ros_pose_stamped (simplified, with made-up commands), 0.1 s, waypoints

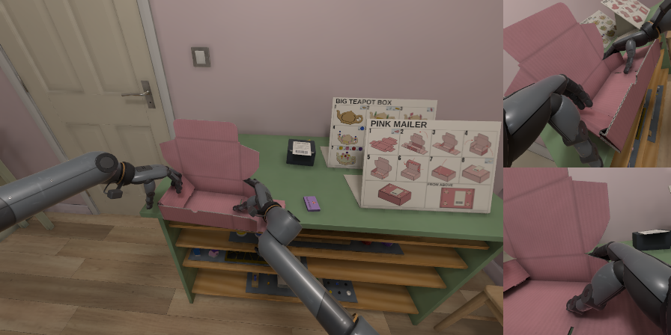R 673 15 830, 46 69 -56, 88 -28 37, 78, tips 24 0 124, 28 95 124, 6 93 125, -16 88 121. L 645 240 877, 14 -25 -96, -65 71 -28, 80, tips 7 26 114, 25 -67 124, 6 -74 124, -15 -71 117. Base. Camera 136 -3 1321, 82 -2 -57, -3 -100 0
right_pose: {position: {x: 0.6733, y: 0.0146, z: 0.8299}, orientation: {x: -0.658, y: -0.587, z: -0.455, w: 0.121}}
right_gripper: {position: 0.0779}
right_thumb: {thumb_x: 0.0239, thumb_y: -0.0001, thumb_z: 0.1241}
right_index: {index_x: 0.0280, index_y: 0.0953, index_z: 0.1242}
right_middle: {middle_x: 0.0056, middle_y: 0.0933, middle_z: 0.1246}
right_ring: {ring_x: -0.0163, ring_y: 0.0883, ring_z: 0.1211}
left_pose: {position: {x: 0.6451, y: 0.2399, z: 0.8773}, orientation: {x: -0.354, y: 0.924, z: -0.145, w: 0.022}}
left_gripper: {position: 0.0798}
left_thumb: {thumb_x: 0.0065, thumb_y: 0.0261, thumb_z: 0.1145}
left_index: {index_x: 0.0253, index_y: -0.0668, index_z: 0.1241}
left_middle: {middle_x: 0.0056, middle_y: -0.0735, middle_z: 0.1240}
left_ring: {ring_x: -0.0148, ring_y: -0.0710, ring_z: 0.1168}
base: {forward: 0.0000, left: 0.0000, turn_left: 0.000}

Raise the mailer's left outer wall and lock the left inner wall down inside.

right_pose: {position: {x: 0.6756, y: 0.0142, z: 0.8245}, orientation: {x: -0.658, y: -0.592, z: -0.451, w: 0.115}}
right_gripper: {position: 0.0782}
right_thumb: {thumb_x: 0.0166, thumb_y: -0.0022, thumb_z: 0.1235}
right_index: {index_x: 0.0279, index_y: 0.0931, index_z: 0.1245}
right_middle: {middle_x: 0.0056, middle_y: 0.0929, middle_z: 0.1246}
right_ring: {ring_x: -0.0159, ring_y: 0.0890, ring_z: 0.1211}
left_pose: {position: {x: 0.6455, y: 0.2402, z: 0.8718}, orientation: {x: -0.354, y: 0.924, z: -0.142, w: 0.015}}
left_gripper: {position: 0.0793}
left_thumb: {thumb_x: 0.0058, thumb_y: 0.0298, thumb_z: 0.1123}
left_index: {index_x: 0.0254, index_y: -0.0665, index_z: 0.1240}
left_middle: {middle_x: 0.0056, middle_y: -0.0739, middle_z: 0.1239}
left_ring: {ring_x: -0.0149, ring_y: -0.0723, ring_z: 0.1177}
base: {forward: -0.0001, left: 0.0000, turn_left: 0.001}
